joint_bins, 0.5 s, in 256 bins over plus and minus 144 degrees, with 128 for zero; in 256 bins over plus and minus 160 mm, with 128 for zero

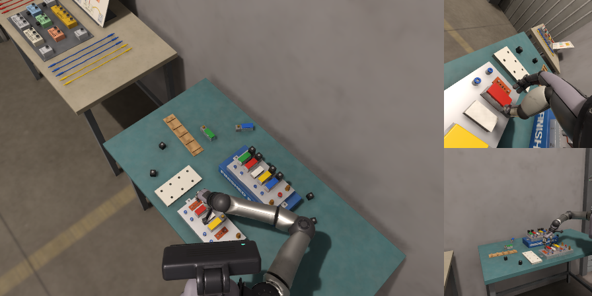R joints 86 30 85 112 -120 -55 42, 443 90 943, 0 0 -100, 65 76 0, 36, tips 13 15 104, 20 64 106, 6 64 105, -8 34 55. Torso joints 794. Base. Camera -96 -16 2323, 51 4 -86, 14 -99 4

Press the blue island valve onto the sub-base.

128 128 128 128 128 128 128 115 128 128 128 128 128 128 128 128 128 128 128 128 128 169 173 130
